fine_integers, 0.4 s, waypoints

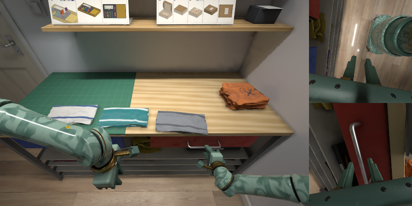R 497 -283 695, 88 0 -48, 48 0 88, 34. L 309 122 876, -1 -13 -99, -100 0 1, 22. Base. Head 0 43. Camera 153 0 1369, 73 0 -68, 0 -100 0
49726,-28252,69516,15679,15625,9291,3380,30856,12215,87594,21536,-21456,1239,2237,0,0,0,14,7499

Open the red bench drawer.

52423,-28195,68348,15692,15636,9280,3380,30864,12228,87584,21534,-21454,1239,2237,0,-1,1,18,7510
